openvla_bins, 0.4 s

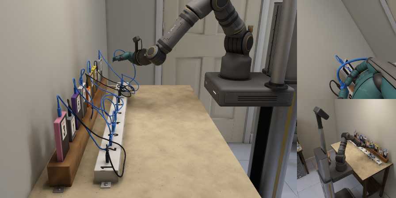R -154 -173 1194, -98 17 7, 3 -23 97, 2, tips 15 28 90, 15 48 91, 5 37 53. Base. Camera 1243, 1 -95 -33

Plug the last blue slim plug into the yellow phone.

122 128 131 137 126 117 1 128 128 128 128 129 129 128 128 128 128 128 128
